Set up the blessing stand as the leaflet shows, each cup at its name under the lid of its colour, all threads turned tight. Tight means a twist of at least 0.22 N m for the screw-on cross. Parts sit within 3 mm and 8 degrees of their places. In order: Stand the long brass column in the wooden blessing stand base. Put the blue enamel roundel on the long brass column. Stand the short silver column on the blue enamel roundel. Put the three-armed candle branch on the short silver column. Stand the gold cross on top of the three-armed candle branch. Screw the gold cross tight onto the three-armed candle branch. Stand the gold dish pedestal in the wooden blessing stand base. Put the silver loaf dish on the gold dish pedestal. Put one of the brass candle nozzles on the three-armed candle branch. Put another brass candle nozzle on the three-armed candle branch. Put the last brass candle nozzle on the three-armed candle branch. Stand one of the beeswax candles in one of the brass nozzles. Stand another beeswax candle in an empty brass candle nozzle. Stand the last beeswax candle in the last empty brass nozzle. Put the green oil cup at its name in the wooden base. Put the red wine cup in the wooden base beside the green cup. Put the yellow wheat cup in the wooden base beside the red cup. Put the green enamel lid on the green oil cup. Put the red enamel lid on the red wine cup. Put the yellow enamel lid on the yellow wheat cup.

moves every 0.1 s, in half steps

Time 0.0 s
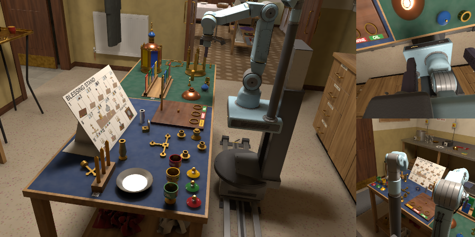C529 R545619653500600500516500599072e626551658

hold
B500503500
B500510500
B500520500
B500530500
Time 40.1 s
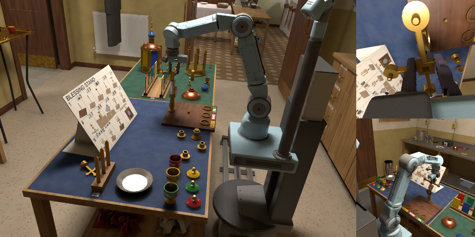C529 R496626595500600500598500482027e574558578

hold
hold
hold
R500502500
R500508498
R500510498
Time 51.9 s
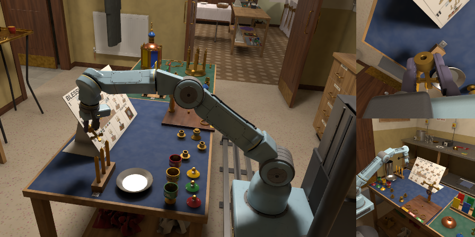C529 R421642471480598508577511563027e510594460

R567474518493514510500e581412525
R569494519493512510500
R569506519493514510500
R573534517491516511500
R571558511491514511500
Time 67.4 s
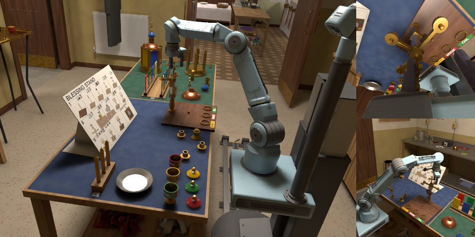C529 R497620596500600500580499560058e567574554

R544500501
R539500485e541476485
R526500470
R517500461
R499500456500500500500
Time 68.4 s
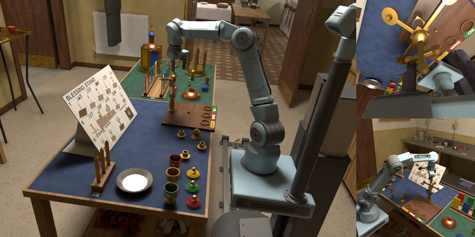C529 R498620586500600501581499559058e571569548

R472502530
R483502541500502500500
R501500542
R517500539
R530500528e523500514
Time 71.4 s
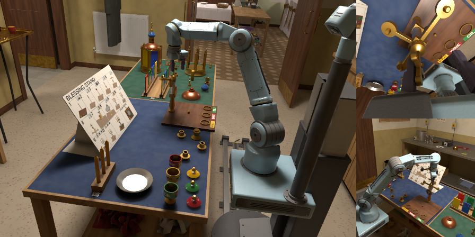C529 R498622590500600501583500556049e570571551

R502500500500500500460
R500500500500500500463
hold
hold
hold
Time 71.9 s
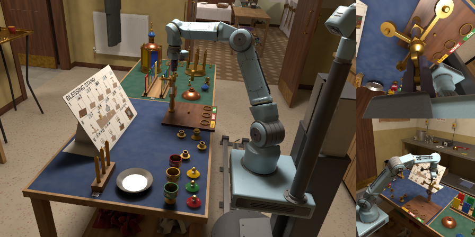C529 R498622590500600501583500556006e570570551

hold
R498500500500512500500
R498500500500526500500
R498500500500534500500
R498500500500534500500
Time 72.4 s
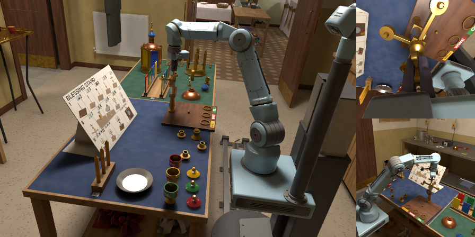C529 R498622590500600501591500542006e570570550

R498500500500534500500
R498500500500536500500
R498500500500538500500
R498500502500536500500
R498500502500536500500
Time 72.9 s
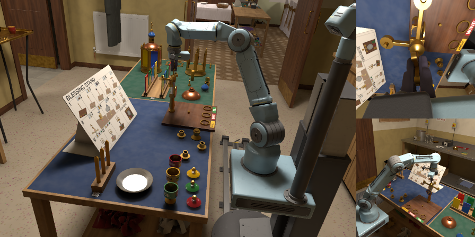C529 R498622590500600501599500511006e569570548

R498500502500536500500e500500502
R498500502500536500500
R498500502500536500500
R500500500500530500500
R500500500500518500500
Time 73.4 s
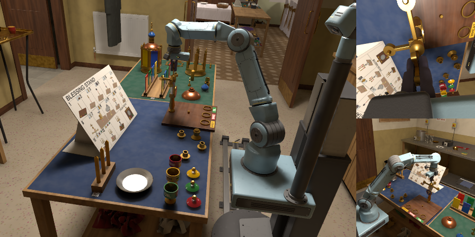C529 R498622590500600501598500480006e568569548

R500500500500512500500
R500500500500510500500
R500500500500510500500
R500500500500510500500
R500500500500508500500
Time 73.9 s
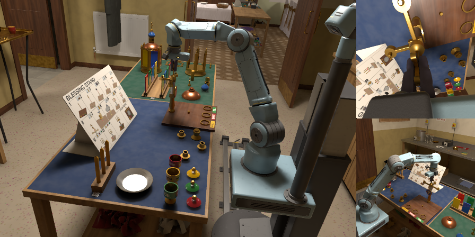C529 R498622591500600501596500473006e568569547

hold
hold
R500500500500504500540
R500500500500504500540
R500500500500504500540
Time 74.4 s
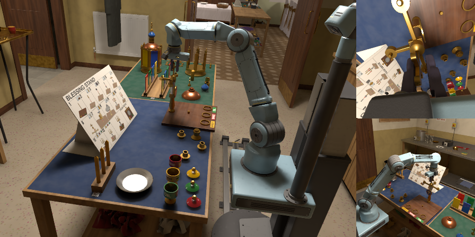C529 R498622591500600501596500471022e568569547

R500500500500502500534
hold
hold
R498494500
R496480502
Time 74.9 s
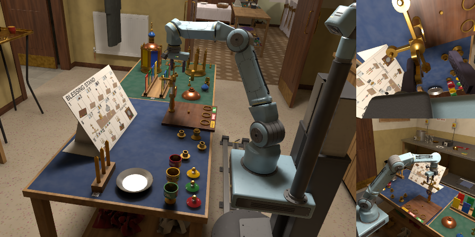C529 R498621591501600501596500471050e567569547

R494462502
R494446502
R502442494
R528454478500498500500
R553470457
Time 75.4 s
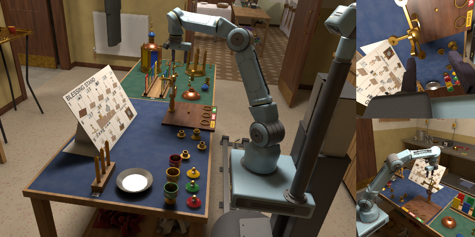C529 R501608588501600501596500471050e567568544

R576486435500496500500e578446435
R581504421
R578524413500496500500
R570540408500494500500
R560558412498494500500
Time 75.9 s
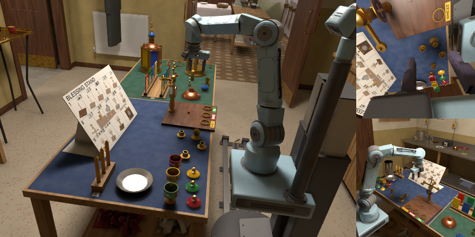C529 R521614565499600501597501475050e587554520

R548570415498494498500
R535580418498496498500
R527590420500494500500
R517596427500494500500
R509600430500494498500
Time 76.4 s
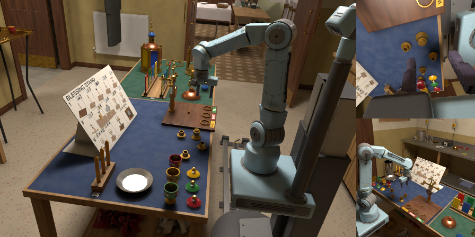C529 R529638543499600501598501480050e592551504

R500602440
R494604445498496500500
R485604457498496500500
R478594470500496500500e449520581
R477568488
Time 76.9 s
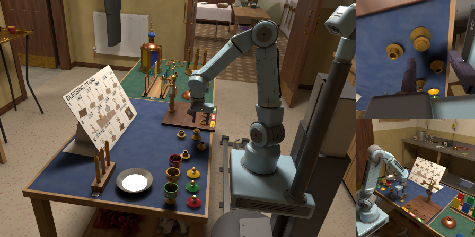C529 R526665532500600500599500484050e583554518

R482542501
R490520501500498500500
R496506502
hold
hold
hold
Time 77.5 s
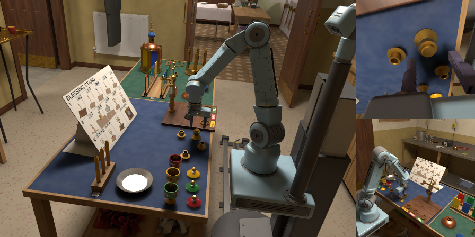C529 R524669532500600500599500485050e578557524

R500512500
R500524500
R502534500
R504538500
R506532498
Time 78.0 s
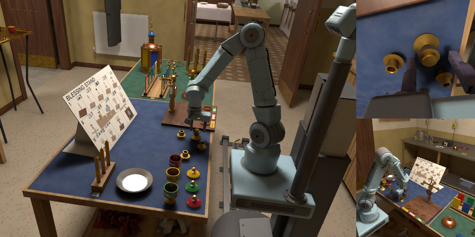C529 R524676532500600500599500485050e573559528

R506522498
hold
hold
hold
R500500500
R500500500500500502474
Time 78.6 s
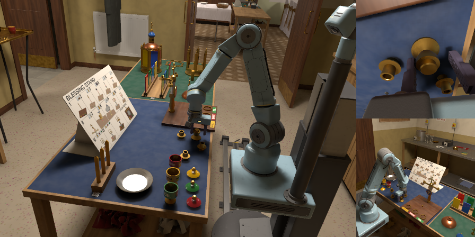C529 R525678532500600500599500485050e571560529

hold
hold
hold
hold
hold
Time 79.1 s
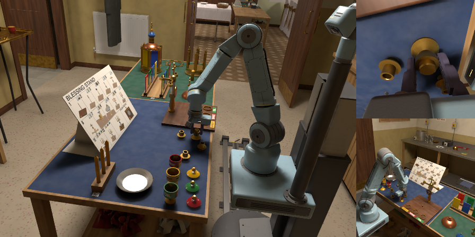C529 R525678532499600500599501485033e571560528

R500498502
R501480508500496498500
R501460518500488498500
R501444542500474500500
R498438566500460500500
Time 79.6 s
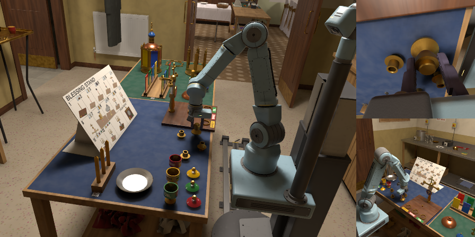C529 R525671537500600500600500495033e578557527

R494446584500448500500e536500528
R492458598500440500500
R491476610500436500500
R487494607500436500500
R485512607500438500500
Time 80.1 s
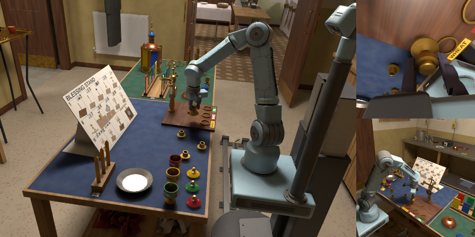C529 R523661563500600500588500548033e584561540

R483528603500442500500e496550592
R485534581502456500500e493548576
R488530557502472500500
R494518528502486500500
hold
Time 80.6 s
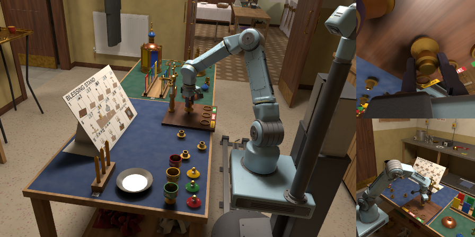C529 R520669583500600500565500576033e583571557

R500500500
hold
R500500500
R500504500
R500508500500500502500
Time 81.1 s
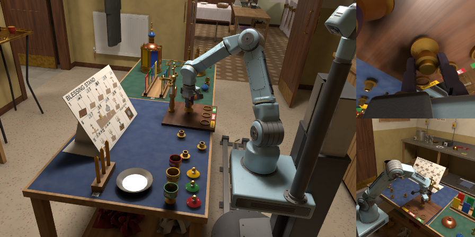C529 R520669583500600500565500576033e582571557

R500510500
R500510498
R500510498
R500510500
R500510500
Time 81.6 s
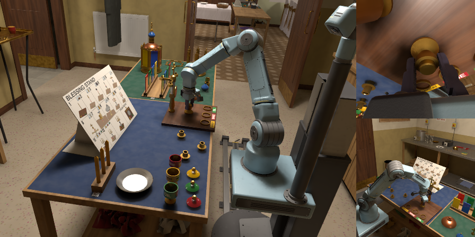C529 R520672582499600500565501576033e582572558

R500510500
R500510500
R500508500
hold
hold
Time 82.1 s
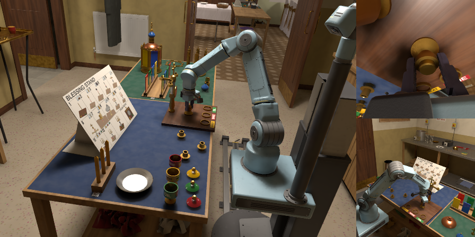C529 R520674582499600500565501576033e581573559

R500502500500500500513
hold
hold
hold
R500490498
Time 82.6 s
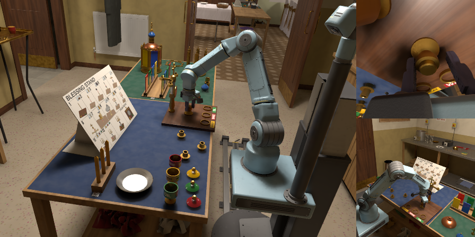C529 R520674582499600500565501576046e581573559

R496474496
R495458490
R493448478
R491446455502498500500e511470459
R485450425504494500500
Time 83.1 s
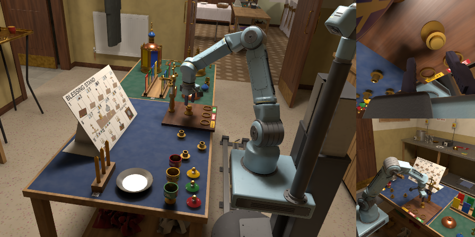C529 R518662575499600501564500576046e583568552

R480456402508492501500
R475464390512488501500
R473472386516486501500
R473478388516486499500e485474429
R473482386518484499500e482482441
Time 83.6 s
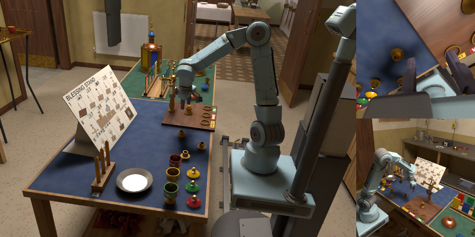C529 R511653545498599514555490583046e580558531

R471488390518484499500e477490446
R469492386518482497500e469496452
R469496388520482497500e460502463
R469498388520482497500
R469500392520482497500
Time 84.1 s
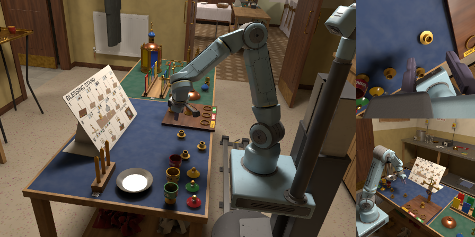C529 R503652514496595532540472587046e571557519

R469502396520482495500e429520479
R471506396520482495500e419528479
R471508400520484495500e418532467
R467508394520484493500e413538448
R465510391521484491500e414542434
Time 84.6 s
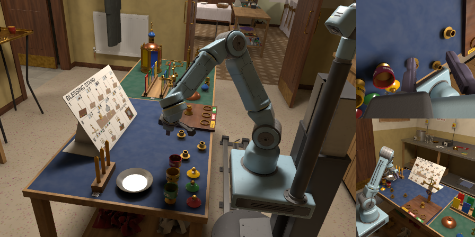C529 R494653485495587550524453585046e550565509

R467514394521484491500e421546423
R467518392520484493500e428552411
R463520387523484491500e432558399
R463522393521486491500e445562394
R461526393519486491500e455568389
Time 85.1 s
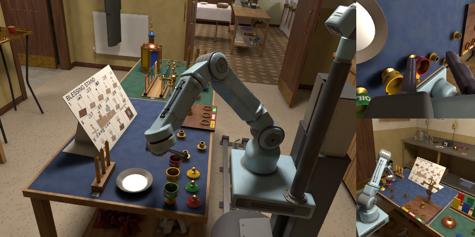C529 R484658456493575565508435576046e531580484

R459532391519486491500e464576381
R457536393519488491500e472584378
R456542403516490493500e482590385
R456550413514492493500e487598391
R459550429510494495500e492598409
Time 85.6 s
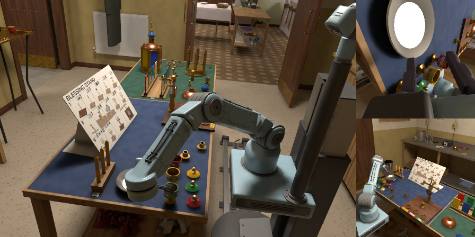C529 R472669429492564576495423564046e524603452

R465546452506494496500
R474538474504496498500
R487518491
hold
hold
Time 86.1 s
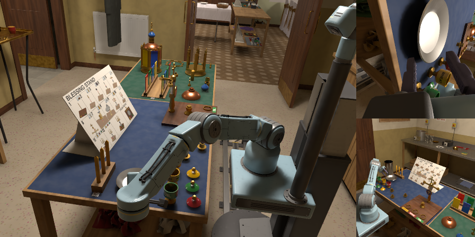C529 R468676423491562578493422562046e523617442

R498500502
R498502504500500500478
R497508510
R497514518
R496518526
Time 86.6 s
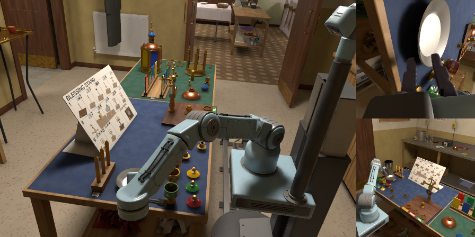C529 R468678426491562578493422562024e522617444

R496520530
R498516526
R499508518
hold
R500500504
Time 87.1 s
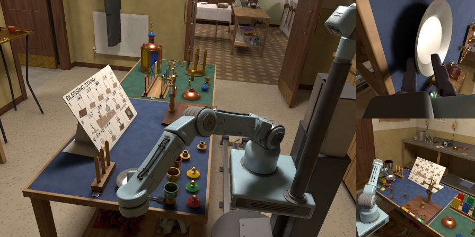C529 R467681431491562578493422562024e520615448

hold
hold
R498500500500500500476
hold
R500500500
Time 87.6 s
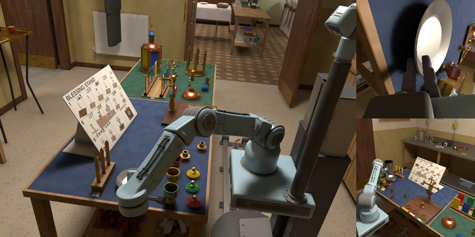C529 R467681431491562578493422562005e520615448

hold
hold
hold
R500494500
R502478504
